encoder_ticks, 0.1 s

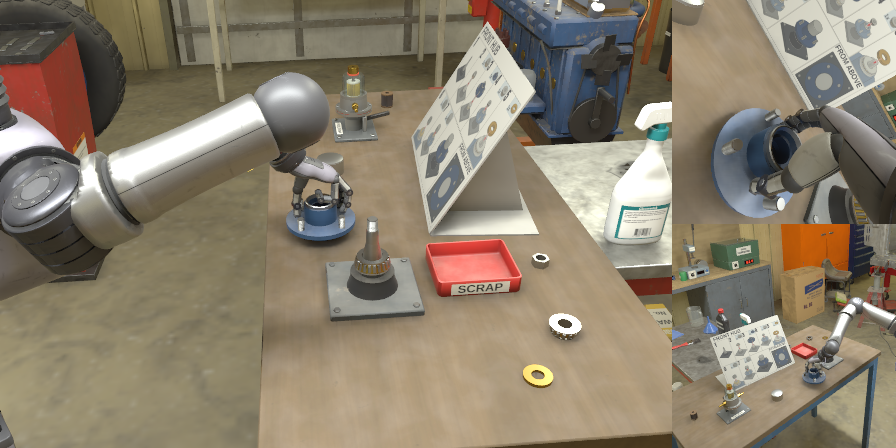R joints 113 27 58 108 67 74 -68, 517 -49 46, 0 0 -100, 90 -43 0, 68, tips 13 -1 104, 20 79 105, 5 79 105, -8 34 55. Torso joints 741. Base. Camera -87 -842 619, 54 66 -52, 77 -64 -3
3336,2351,2705,3277,2806,2892,1272,68,13,-1,104,20,79,105,5,79,105,-8,34,55,741,0,0,2048

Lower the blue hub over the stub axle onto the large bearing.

3336,2351,2705,3277,2806,2892,1272,61,13,5,104,20,73,105,5,74,105,-8,34,56,741,0,0,2048
